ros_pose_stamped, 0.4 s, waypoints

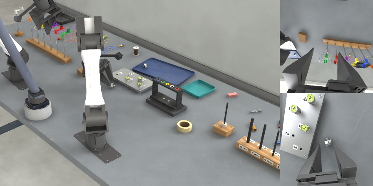R 342 -3 28, 20 -25 -95, -83 -55 -3, 40. L 215 318 189, 32 -1 -95, 1 100 -1, 75. Camera -579 -1245 885, 57 65 -51, 76 -65 3
right_pose: {position: {x: 0.3424, y: -0.0029, z: 0.0282}, orientation: {x: 0.869, y: -0.468, z: 0.150, w: 0.063}}
right_gripper: {position: 0.0399}
left_pose: {position: {x: 0.2147, y: 0.3175, z: 0.1891}, orientation: {x: 0.002, y: 0.987, z: -0.005, w: 0.163}}
left_gripper: {position: 0.0750}

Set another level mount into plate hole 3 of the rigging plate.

right_pose: {position: {x: 0.3429, y: -0.0037, z: 0.0303}, orientation: {x: 0.862, y: -0.466, z: 0.185, w: 0.072}}
left_pose: {position: {x: 0.2148, y: 0.3174, z: 0.1888}, orientation: {x: 0.002, y: 0.987, z: -0.005, w: 0.163}}
